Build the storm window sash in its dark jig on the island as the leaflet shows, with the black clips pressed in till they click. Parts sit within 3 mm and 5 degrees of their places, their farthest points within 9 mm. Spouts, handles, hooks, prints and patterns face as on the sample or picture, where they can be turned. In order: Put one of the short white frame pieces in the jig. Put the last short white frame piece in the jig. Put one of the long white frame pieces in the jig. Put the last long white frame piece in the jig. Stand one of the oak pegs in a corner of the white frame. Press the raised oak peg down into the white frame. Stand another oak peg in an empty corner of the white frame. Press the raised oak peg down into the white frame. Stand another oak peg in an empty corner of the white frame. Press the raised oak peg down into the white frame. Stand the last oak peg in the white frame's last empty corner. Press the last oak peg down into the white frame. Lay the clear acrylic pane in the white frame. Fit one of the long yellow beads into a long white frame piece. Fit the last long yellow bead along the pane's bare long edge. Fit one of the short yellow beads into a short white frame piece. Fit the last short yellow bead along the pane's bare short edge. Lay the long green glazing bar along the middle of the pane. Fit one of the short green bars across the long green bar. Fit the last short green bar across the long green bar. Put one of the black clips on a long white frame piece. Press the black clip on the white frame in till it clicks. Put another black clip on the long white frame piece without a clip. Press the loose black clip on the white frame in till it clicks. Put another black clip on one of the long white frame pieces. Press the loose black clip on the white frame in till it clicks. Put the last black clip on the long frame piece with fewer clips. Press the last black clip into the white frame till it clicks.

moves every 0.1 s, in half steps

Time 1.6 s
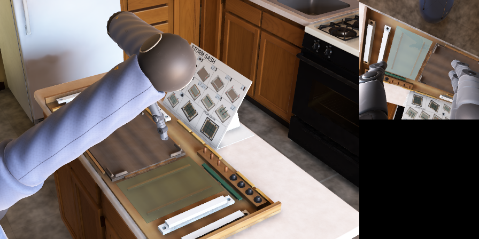C533 R473715577499600501422499563152t500408677i515590678m485590678e495607470

R496498499t500501500i500499500m500499500
Rt500509500i500491500m500491500
R497500500t500512500i500488500m500488500
R497500500t500511499i500489499m500489499
Rt500508499i500490499m500490499
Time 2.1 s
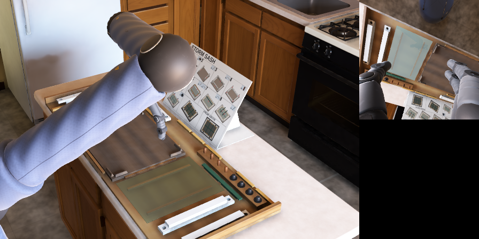C533 R474715577499600501422499563135t500420677i515578678m485578678e495608470

Rt500506500i500489500m500489500
Rt500506500i500488500m500488500
Rt500506500i500488500m500488500
Rt500507500i500488500m500488500
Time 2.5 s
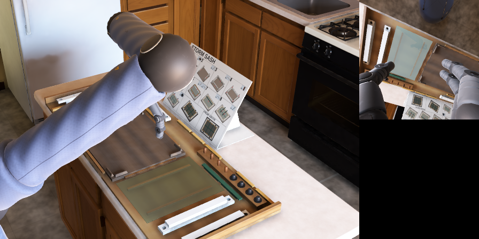C533 R473715577499600501422499563113t500428677i515564678m485564678e495608470

Rt500508500i500488500m500488500
R493496500t500509500i500488500m500488500
R493494500t500509500i500488500m500488500
Rt500509500i500488500m500488500
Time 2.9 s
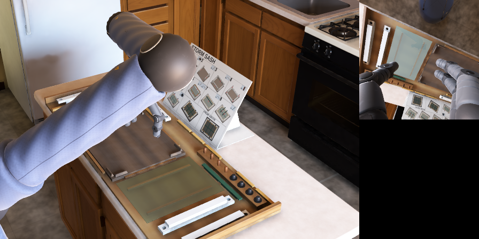C533 R473715577499600501422499563088t500438677i515549678m485549678e495607470

Rt500510500i500488500m500488500
Rt500510500i500488500m500488500
Rt500511500i500488500m500488500
Rt500512500i500495500m500495500
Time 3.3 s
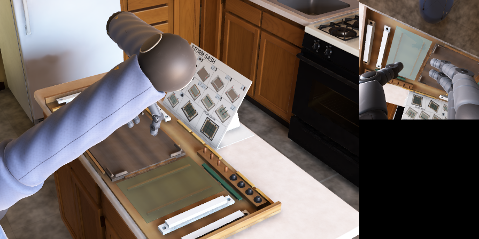C533 R473715577499600501422499563062t500451677i515535678m485535678e495607470

Rt500512500i500495500m500495500
Rt500512500i500496500m500496500
Rt500504500i500499500m500499500
Rt500511497i500490498m500490498 B501501499
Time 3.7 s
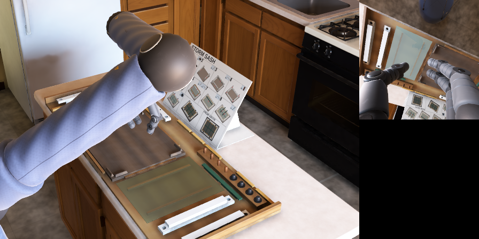C533 R473715577499600501422499563043t500464677i515530678m485530678e495607470

Rt500505500i500499500m500499500 B503506497
Rt500510497i500493498m500493498 B507515492
Rt500500501i500503501m500503501 B512525487
Ri500503501m500503501 B516534483
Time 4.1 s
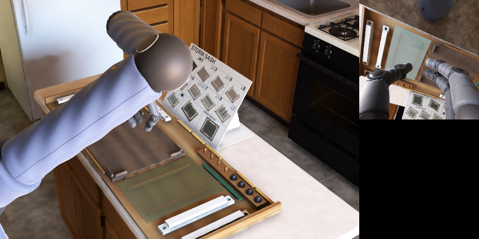C533 R472715579499600501423499564030t500472675i515525677m485525677e491607474

B520541479
B523547475
B526552472
B528556470
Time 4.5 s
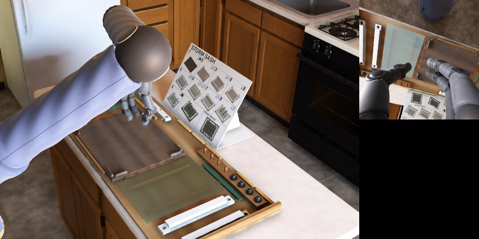C533 R469715589499600501428499570036t500470676i515528678m485528678e481607482

B529558469
B529559469
B528557470
B527554472
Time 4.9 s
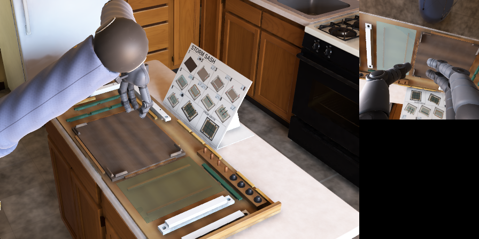C533 R467715602500600501436499576036t500470676i515528678m485528678e468607493

B525550474
B522545477
B518537481
B514529485
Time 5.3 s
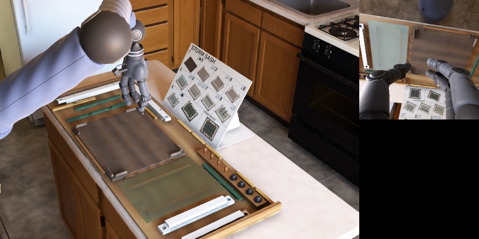C533 R466715611500600501441499581036t500470676i515528678m485528678e459608502

B510520489
R497498498 B505511494
hold
hold
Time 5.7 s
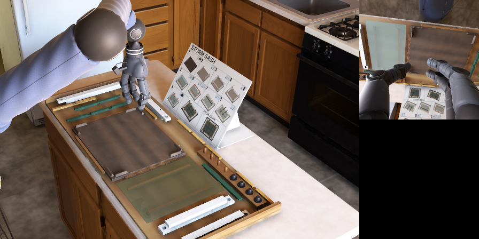C533 R466715614500600501443499582036t500470676i515528678m485529678e457608505

hold
hold
hold
R496498502
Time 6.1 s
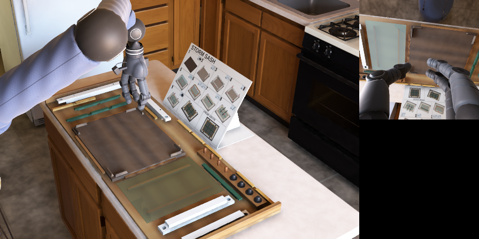C533 R466715614500600501443499582036t500470676i515529678m485529678e457607506

hold
Re507500498
Re510494500
Re512492501
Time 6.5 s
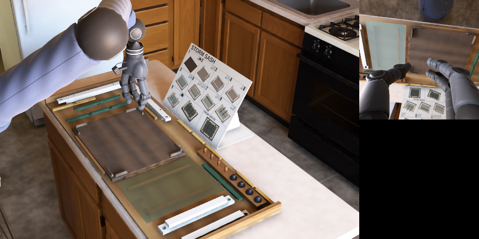C533 R466715613500600501443499582036t500470676i515528678m485528678e457606506

R496500502e512492501
Re514490501
Re516488502
Re516486502
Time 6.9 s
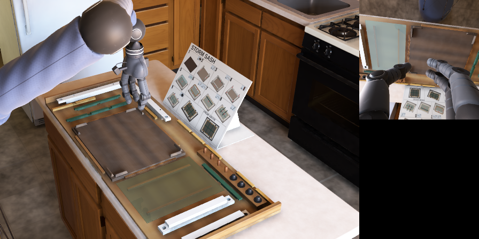C533 R466715614500600501443499582036t500470676i515529678m485529678e460603507

Re516484502
Re516482502
Re518484503
Re518484503
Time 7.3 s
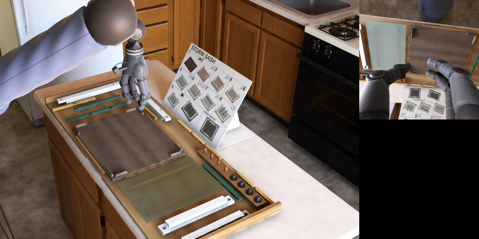C533 R466715614500600501443499582036t500470676i515528678m485529678e463598508

Re516484502
Re515484503
Re515484503
R496496499e515484503
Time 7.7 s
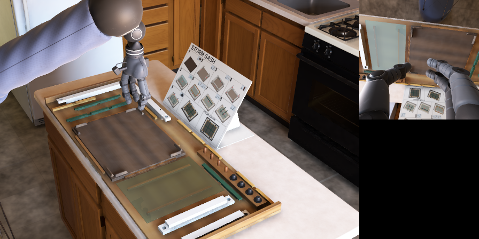C533 R466715614499600501443499582036t500470676i515528678m485529678e466593510

Re515484503
Re515486503
Re512490504
Re509492501
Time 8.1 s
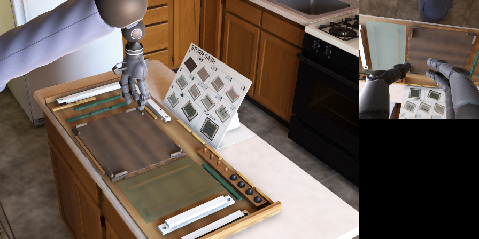C533 R466715614499600501443499582036t500470676i515528678m485529678e468589512

Re507494500
Re507498500
R496494502
hold
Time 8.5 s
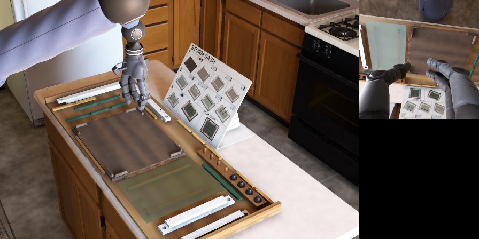C533 R466715614499600501443499582036t500470676i515528678m485528678e469587512

hold
R497496500
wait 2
R500488497
R503480490
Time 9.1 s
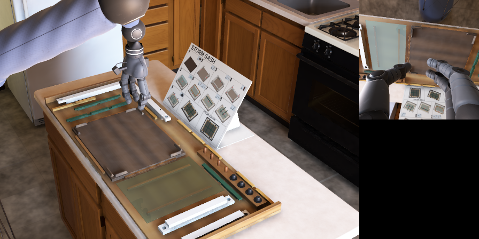C533 R466715613500600501443499582036t500470676i515529678m485529678e469587512

R518492469e512532457
R535510446e517554436
R550524428500502500500e509550427
R555528421e499540427
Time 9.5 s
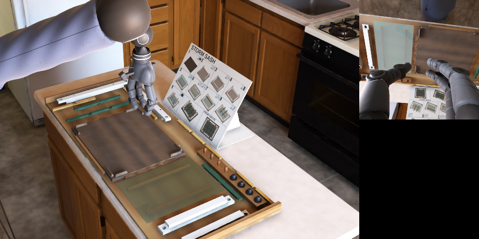C533 R474716602499600501444499583036t500470676i515529678m485529678e471595499

R556526420e494536426
R556526420498502499500e492538430
R556526420e491538431
R556526420e490538436
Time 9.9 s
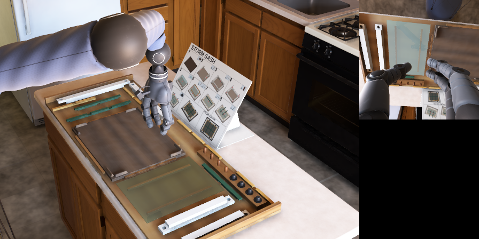C533 R488723584499600501444498583036t500470676i515529678m485529678e469603483

R557526418e487536436
R559528417498502499500e487536441
R557526418e487540443
R556526420e491560444
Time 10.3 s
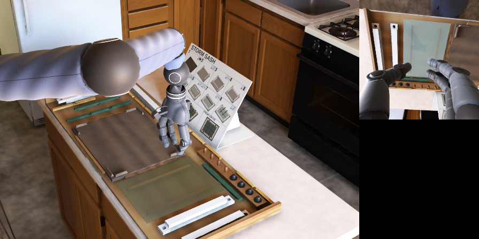C533 R502730566499600501445498584036t500470676i515529678m485529678e466611468

R556528420497502498500e490560446
R556528420e489546457
R552522429e488526466
R543518442
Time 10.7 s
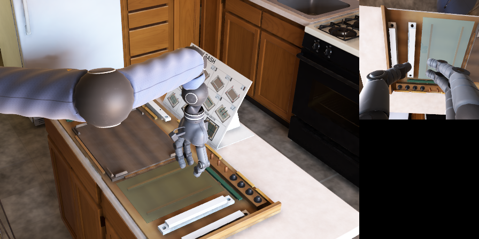C533 R515737548499600500446499584036t500470676i515529678m485529678e463620458

R527510460500502497500
R515506476
R504500491
hold
